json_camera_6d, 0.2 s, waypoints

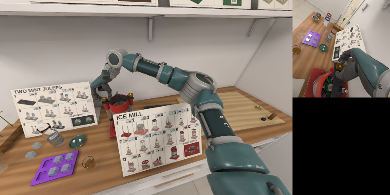R -216 3 499, 0 79 61, -100 -3 5, 34, tips 15 22 124, 24 71 125, 7 71 125, -10 40 66, -22 39 59. Base. Head -14 37. Camera 573, 0 -79 -61
{"arm": {"position": [-0.216, 0.003, 0.499], "rotation": [-0.058, 0.609, -0.791, -0.998, -0.033, 0.047], "gripper": 0.034, "thumb": [0.015, 0.022, 0.124], "index": [0.024, 0.071, 0.125], "middle": [0.007, 0.071, 0.125], "ring": [-0.010, 0.040, 0.066], "little": [-0.022, 0.039, 0.059]}, "base": [0.000, 0.000, 0.000], "head": [-0.250, 0.650]}

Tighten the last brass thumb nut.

{"arm": {"position": [-0.214, 0.003, 0.500], "rotation": [0.402, 0.557, -0.727, -0.916, 0.245, -0.319], "gripper": 0.034, "thumb": [0.015, 0.022, 0.124], "index": [0.024, 0.071, 0.125], "middle": [0.007, 0.071, 0.125], "ring": [-0.010, 0.040, 0.065], "little": [-0.022, 0.039, 0.059]}, "base": [0.000, 0.000, 0.000], "head": [-0.249, 0.650]}
